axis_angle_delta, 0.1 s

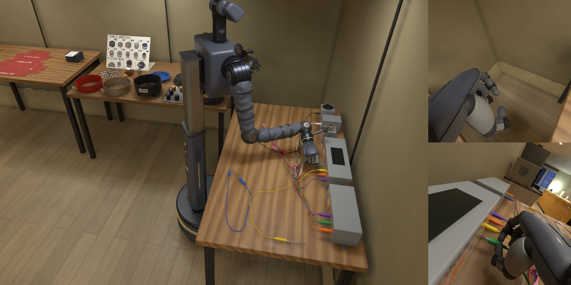R 401 -523 883, 8 -46 -89, -44 -81 38, 0, tips 18 35 106, 19 56 108, 7 45 63, -10 43 56, -22 42 51. L 441 350 1024, 14 -31 -94, -91 -42 0, 12, tips 17 -27 107, 17 -66 108, 6 -44 74, -10 -40 66, -21 -39 60. Base. Camera -518 -1590 2032, 25 76 -60, 95 -32 -1

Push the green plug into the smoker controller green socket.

right position: 0.4 -0.2 0.1; rotation: -0.05 -0.90 0.43 0.1; gripper: 0.0; thumb: 0.1 1.4 -0.8; index: 0.3 -1.4 -0.9; middle: 0.0 0.0 0.0; ring: 0.0 0.0 0.0; little: 0.1 -0.1 0.1
left position: 0.0 0.0 0.0; gripper: 1.2; index: 0.0 0.0 0.0; middle: 0.0 0.0 0.0; ring: 0.0 0.0 0.0; little: 0.0 0.0 0.0
